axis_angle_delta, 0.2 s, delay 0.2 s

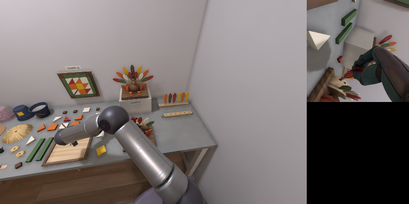R 559 233 104, -7 -91 -40, 100 -9 3, 0, tips 14 39 124, 23 53 125, 6 53 125, -10 43 56, -22 42 50. Base. Head -20 40. Camera 22 128 681, 72 -26 -64, -33 -94 0

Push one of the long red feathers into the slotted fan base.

position: -0.2 -0.5 -0.3; rotation: 0.39 0.62 -0.68 0.2; thumb: 0.0 1.3 -0.5; index: -0.1 -0.7 -0.3; middle: 0.0 -0.6 -0.3; ring: 0.0 -0.1 0.0; little: 0.1 0.0 0.0
base: 0.0 0.0 0.0
head: 0.2 0.1
